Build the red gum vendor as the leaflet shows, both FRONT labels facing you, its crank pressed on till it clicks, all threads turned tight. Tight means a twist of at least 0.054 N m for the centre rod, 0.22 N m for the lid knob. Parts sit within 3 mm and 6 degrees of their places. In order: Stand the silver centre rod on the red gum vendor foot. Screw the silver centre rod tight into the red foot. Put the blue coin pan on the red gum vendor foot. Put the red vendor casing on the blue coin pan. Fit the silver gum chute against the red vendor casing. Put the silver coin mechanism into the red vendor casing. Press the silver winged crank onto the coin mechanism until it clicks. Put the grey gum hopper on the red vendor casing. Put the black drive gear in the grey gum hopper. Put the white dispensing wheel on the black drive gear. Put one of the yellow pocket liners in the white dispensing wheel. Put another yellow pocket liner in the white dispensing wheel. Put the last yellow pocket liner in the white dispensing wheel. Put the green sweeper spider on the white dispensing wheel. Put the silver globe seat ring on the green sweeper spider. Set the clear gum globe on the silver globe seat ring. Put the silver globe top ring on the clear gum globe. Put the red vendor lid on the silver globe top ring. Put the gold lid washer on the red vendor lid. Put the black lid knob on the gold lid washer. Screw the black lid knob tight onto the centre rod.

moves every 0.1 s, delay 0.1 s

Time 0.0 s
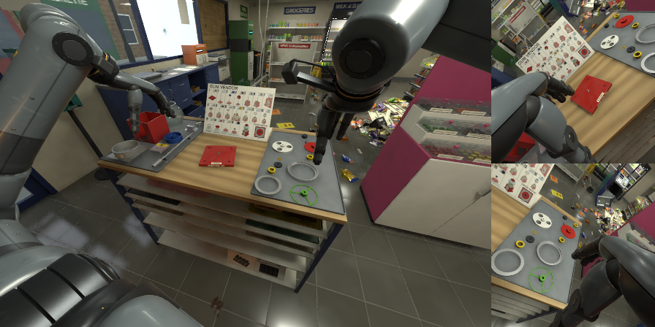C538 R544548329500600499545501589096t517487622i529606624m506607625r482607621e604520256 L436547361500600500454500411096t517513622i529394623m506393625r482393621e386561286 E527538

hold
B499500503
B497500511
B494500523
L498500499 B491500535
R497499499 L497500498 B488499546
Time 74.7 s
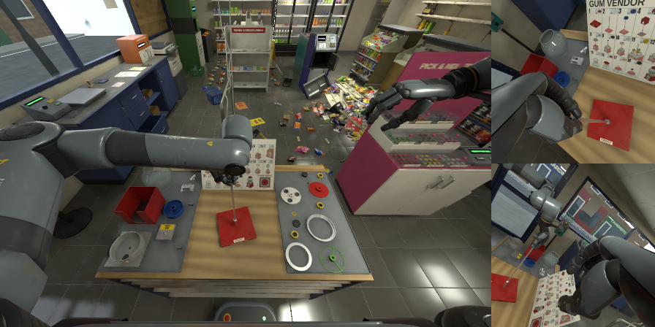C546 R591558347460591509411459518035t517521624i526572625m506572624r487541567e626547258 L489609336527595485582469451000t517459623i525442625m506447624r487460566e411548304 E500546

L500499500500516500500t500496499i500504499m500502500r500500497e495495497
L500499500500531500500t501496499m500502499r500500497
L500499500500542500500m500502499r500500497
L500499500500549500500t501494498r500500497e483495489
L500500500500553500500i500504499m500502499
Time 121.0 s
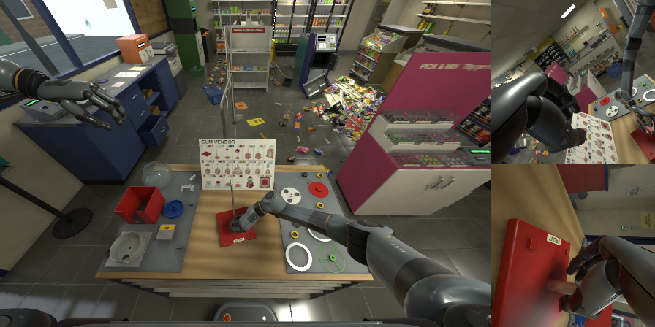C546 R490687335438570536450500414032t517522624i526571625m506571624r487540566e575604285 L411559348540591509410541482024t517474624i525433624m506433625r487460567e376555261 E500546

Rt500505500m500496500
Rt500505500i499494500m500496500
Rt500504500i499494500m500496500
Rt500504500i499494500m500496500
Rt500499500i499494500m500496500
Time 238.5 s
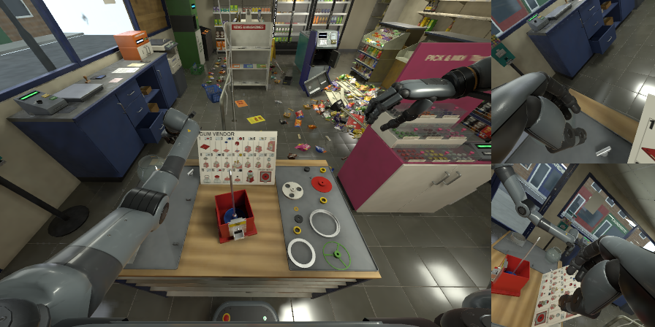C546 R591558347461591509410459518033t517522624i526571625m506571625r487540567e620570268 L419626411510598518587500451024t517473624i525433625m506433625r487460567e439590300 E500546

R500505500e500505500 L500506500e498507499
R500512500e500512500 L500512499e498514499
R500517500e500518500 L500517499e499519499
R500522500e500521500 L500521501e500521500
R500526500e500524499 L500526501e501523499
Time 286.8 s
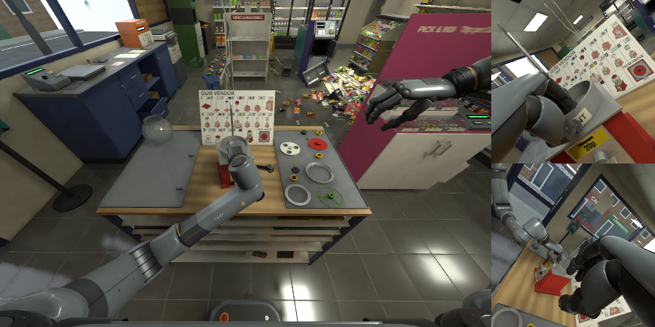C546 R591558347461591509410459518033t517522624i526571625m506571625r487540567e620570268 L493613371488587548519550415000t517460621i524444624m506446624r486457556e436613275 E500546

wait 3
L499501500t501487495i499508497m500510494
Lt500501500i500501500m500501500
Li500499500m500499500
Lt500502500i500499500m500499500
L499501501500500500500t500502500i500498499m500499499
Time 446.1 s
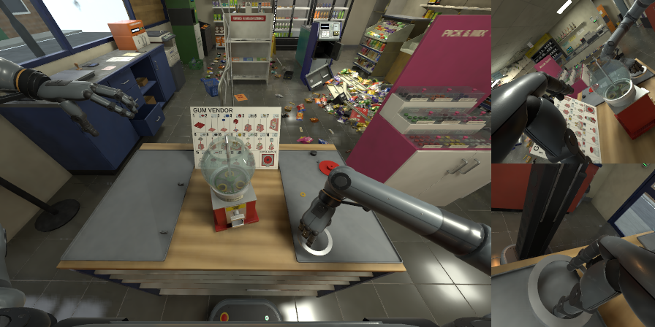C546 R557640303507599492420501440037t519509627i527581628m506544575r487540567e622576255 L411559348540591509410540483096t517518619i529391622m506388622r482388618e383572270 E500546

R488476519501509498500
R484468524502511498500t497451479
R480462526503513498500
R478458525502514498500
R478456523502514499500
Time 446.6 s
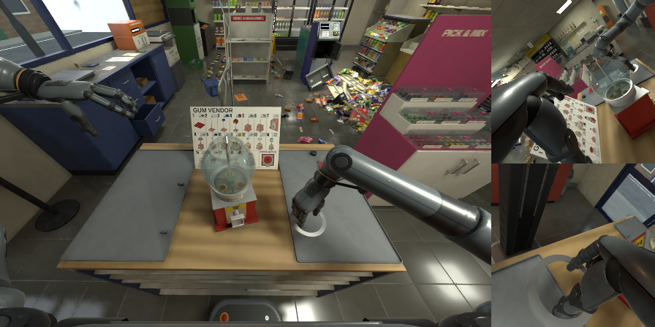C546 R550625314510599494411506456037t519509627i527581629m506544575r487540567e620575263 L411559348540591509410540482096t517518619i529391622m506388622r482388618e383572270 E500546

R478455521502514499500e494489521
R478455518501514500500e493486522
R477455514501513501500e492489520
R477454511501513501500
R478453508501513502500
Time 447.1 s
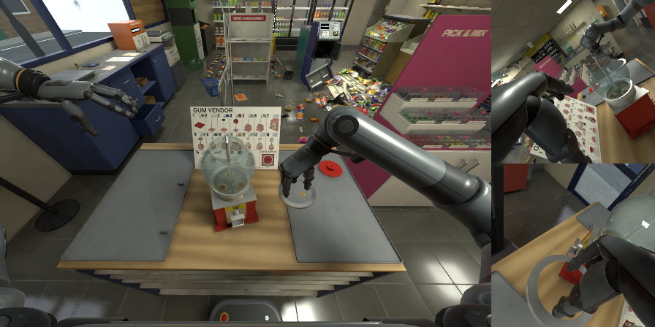C546 R537600325510599493402508481037t519508627i526580629m506544575r487540567e616569275 L411559348540591509410540482096t517518619i529391622m506388622r482388618e383572270 E500546

R478453505500512502500
R477452502499512502500t497452480
R478453500500512503500
R477453498500512504500
R477455495499511504500
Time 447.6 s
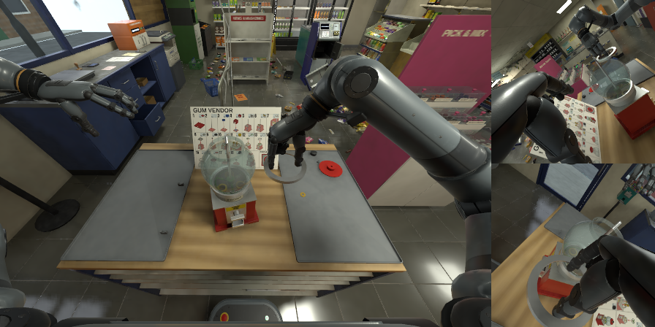C546 R524574328505600491400505505037t519508627i526580629m506544575r487540567e611562285 L411559348540591508410540482096t517518619i529390622m506388622r482388618e383572270 E500546

R476461497499510503500t497451479
R473469500499508503500
R468479506499505502500
R465488512499503501500
R462497517500501501500
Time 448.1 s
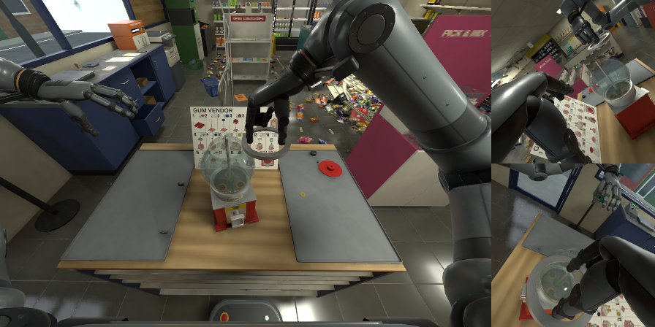C546 R509554328498599489402500521038t519506626i526578629m506544575r487540567e602553296 L411559348539591509410540483096t517518619i529390622m506388622r482388618e383572270 E500546

R461502520
R466509518
R473514514e481501510
R483518509e492503504
R491520505e497508501
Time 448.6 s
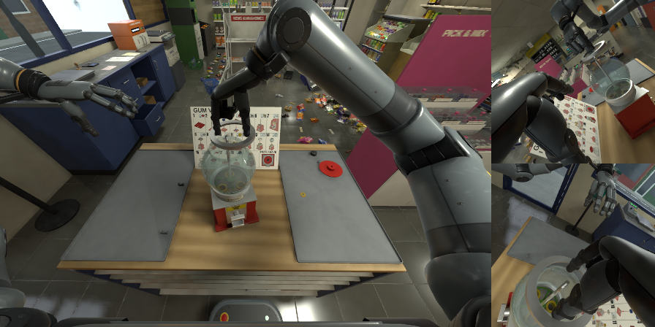C546 R490556336498599488402500522038t519506626i526578629m506544575r487540567e587551305 L411559348540591508410540482096t517518619i529390622m506388622r482388618e383572270 E500546

R497517502
R499512501
R500507500t498453479
hold
hold
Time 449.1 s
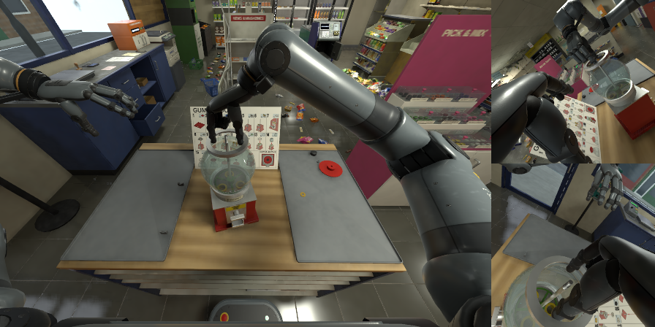C546 R487564338497599489402500522038t519506626i526578629m506544575r487540567e586554306 L411559348540591509410540482096t517518619i529390622m506388622r482388618e383572270 E500546

hold
R499504501500500501500
R498507502500500502500t497453479
R499505501
R500502500
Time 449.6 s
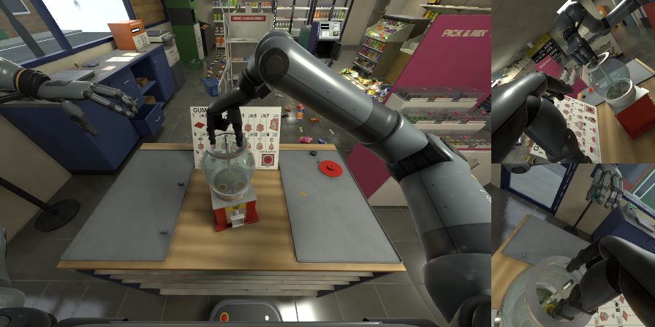C546 R487566339495599489402498522038t519506626i526578629m506544575r487540567e586556305 L411559348540591509410541482096t517518619i529390622m506388622r482388618e383572270 E500546

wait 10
Rt497454479
hold
Rt496454479 Li500498499
hold
hold
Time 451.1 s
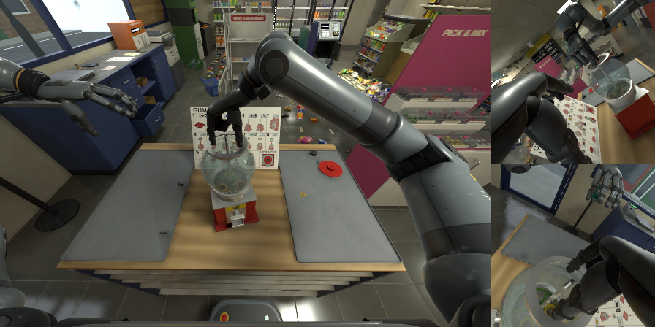C546 R487566339495599489402498522039t519505626i526577628m506544575r487540567e586556305 L411559348540591509410541482096t517518619i530389622m506388622r482388618e383572270 E500546

hold
hold
hold
hold
hold
Rt497454479
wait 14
Li500499499
hold
hold
Li500496498
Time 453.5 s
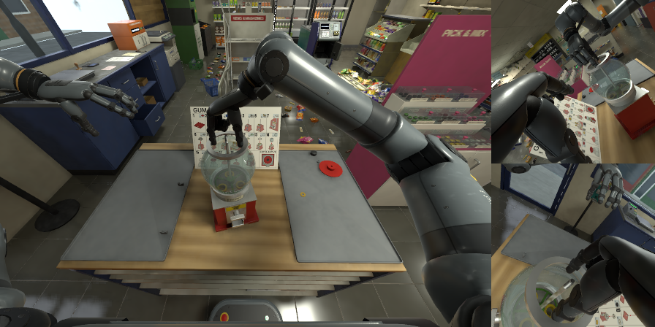C546 R487566339495599489402498522039t518504626i526576628m506544575r487540567e586556305 L411559348540591509410541482096t517518619i529392623m506388622r482388618e383572270 E500546

Rt498455479
hold
hold
hold
hold
Rt497455479
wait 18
Rt496456479
hold
hold
R499500500
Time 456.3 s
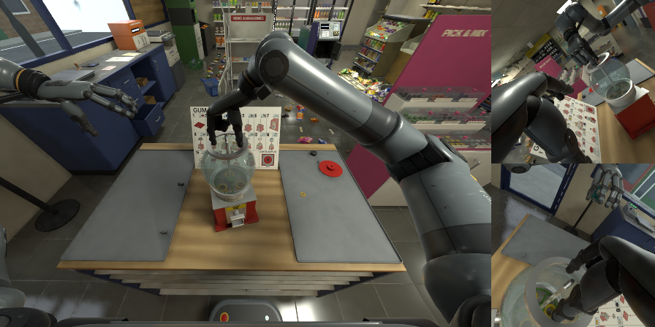C546 R487566339495599489402498522039t518503626i526575628m506544575r487540567e586556305 L411559348540591509410541482096t517518619i529391622m506388622r482388618e383572270 E500546

R498500500500500501500
hold
R500500500t497456480
R500500500
hold
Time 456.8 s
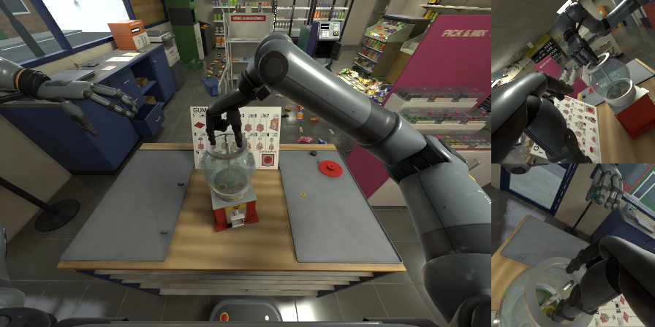C546 R486566339495599489402497522040t518503626i526575628m506544575r487540567e586556305 L411559348540591509410541482096t517518619i529390622m506388622r482388618e383572270 E500546

Rt497456480
hold
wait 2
Rt497456479
Rt497456479
hold
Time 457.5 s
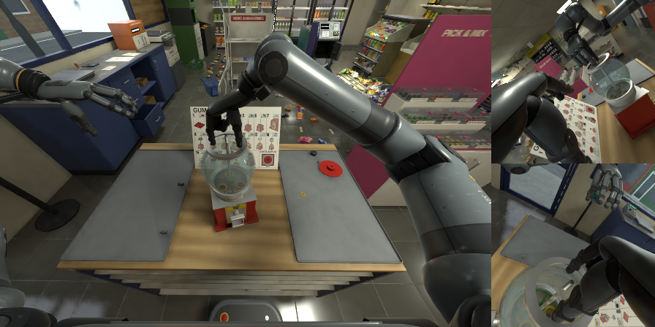C546 R486567339494599489402497522040t518503626i526575628m506544575r487540567e586556305 L411559348540591509410541482096t517518619i529390622m506388622r482388618e383572270 E500546

hold
Rt498457480
hold
Rt498457481
Rt497457481
Rt497457481
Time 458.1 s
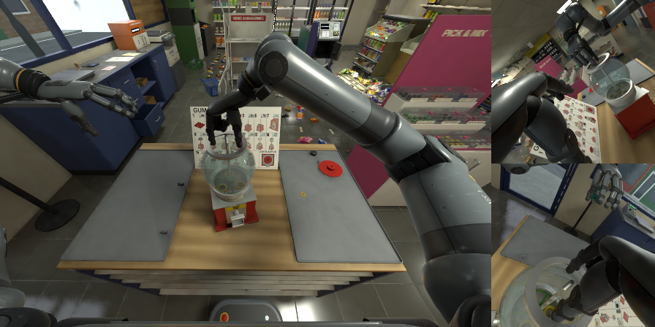C546 R486567339494599489402497522039t519503626i526575628m506544575r487540567e586556305 L411559348540591509410541482096t517518619i529390622m506388622r482388618e383572270 E500546

hold
hold
hold
hold
Rt497456480
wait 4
Rt497456479
hold
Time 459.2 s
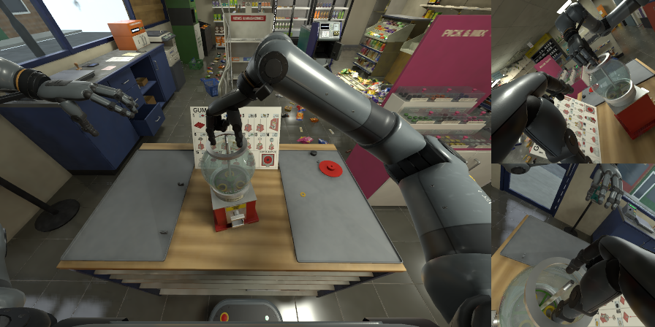C546 R486567339494599489402497522040t519503626i526575628m506544575r487540567e586556305 L411559348540591509410541482096t517518619i530390622m506388622r482388618e383572270 E500546

hold
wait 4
Rt496457479
hold
hold
hold
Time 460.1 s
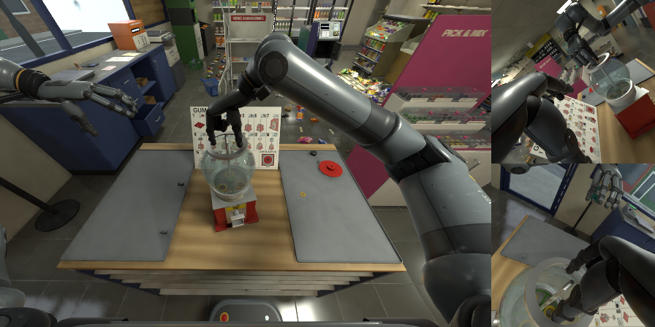C546 R486567339494599489402497522040t518503626i526574628m506544575r487540567e586556305 L411559348540591509410541482096t517518619i530389622m506388622r482388618e383572270 E500546

Rt497457480
Li500498499
Rt497458481
hold
hold
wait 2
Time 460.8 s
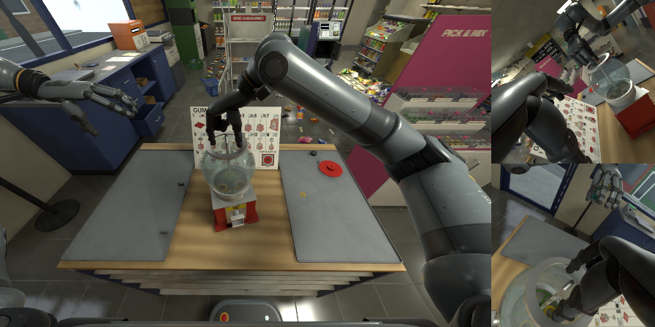C546 R486567339494599489402497522040t518503626i526575628m506544575r487540567e586556305 L411559348540591509410541482096t517518619i530390622m506388622r482388618e383572270 E500546

hold
hold
hold
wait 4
Rt498457480
hold
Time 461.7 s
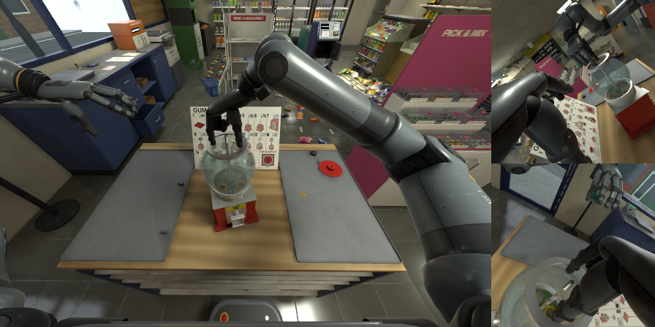C546 R486567339494599489402497522040t518503626i526575628m506544575r487540567e586556305 L411559348540591509410541482096t517518619i530389622m506388622r482388618e383572270 E500546

hold
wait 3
Rt497458481
hold
Li500499499
hold
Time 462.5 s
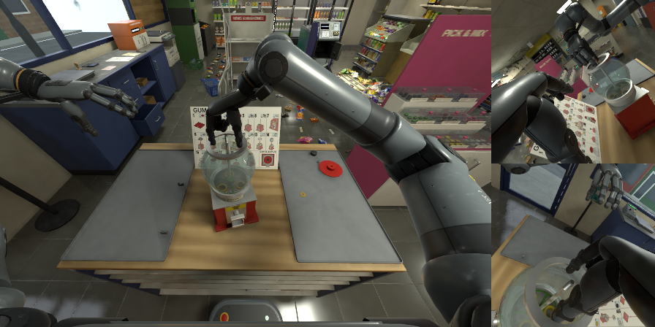C546 R486567339494599489402497522040t519503626i526575628m506544575r487540567e586556305 L411559348540591509410541482096t517518619i530389621m506388622r482388618e383572270 E500546

hold
Li500496498
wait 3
Rt497457480
R500501500
R500503500
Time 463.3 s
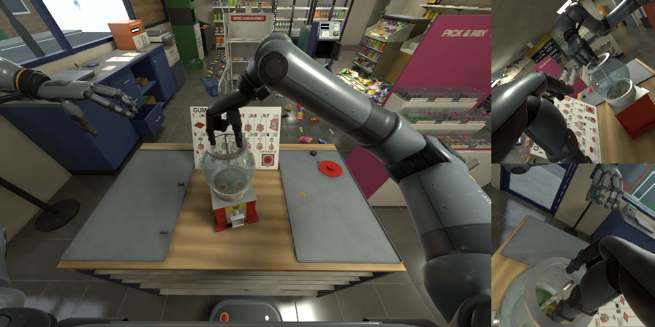C546 R486567339494599489402497522040t519503626i526575628m506544575r487540567e586556305 L411559348540591509410541482096t517518619i529391622m506388622r482388618e383572270 E500546

R499504499500500501500
R500504499
hold
R500500500
Rt497458481
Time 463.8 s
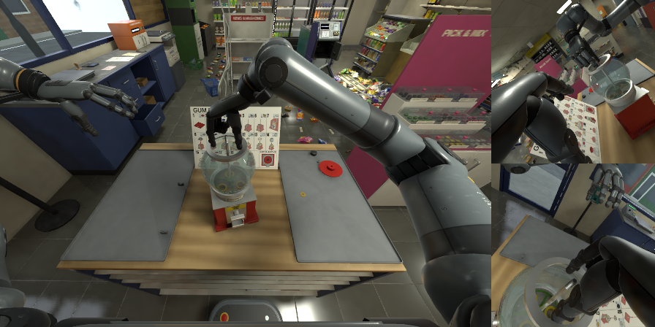C546 R486568339493599489403496522040t518503626i526575628m506544575r487540567e587558305 L411559348540591508410541482096t517518619i529391622m506388622r482388618e383572270 E500546

hold
hold
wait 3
Rt496457480
hold
hold
